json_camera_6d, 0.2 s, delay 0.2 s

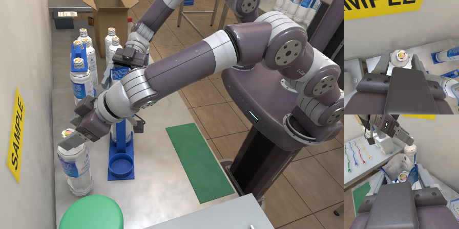R -152 -81 686, -24 86 -45, -97 -24 6, 80. L -234 43 551, -78 41 46, 7 -69 72, 60. Base. Camera 693, 13 -72 -69
{"right": {"position": [-0.152, -0.081, 0.686], "rotation": [0.056, -0.448, -0.892, -0.969, -0.239, 0.060], "gripper": 0.080}, "left": {"position": [-0.234, 0.043, 0.551], "rotation": [-0.617, -0.599, -0.511, 0.067, -0.687, 0.724], "gripper": 0.060}, "base": [0.000, 0.000, 0.000]}

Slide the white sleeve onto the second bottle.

{"right": {"position": [-0.152, -0.080, 0.687], "rotation": [0.057, -0.448, -0.892, -0.969, -0.242, 0.060], "gripper": 0.080}, "left": {"position": [-0.244, 0.048, 0.558], "rotation": [-0.615, -0.600, -0.512, 0.067, -0.687, 0.724], "gripper": 0.060}, "base": [0.000, 0.000, 0.000]}
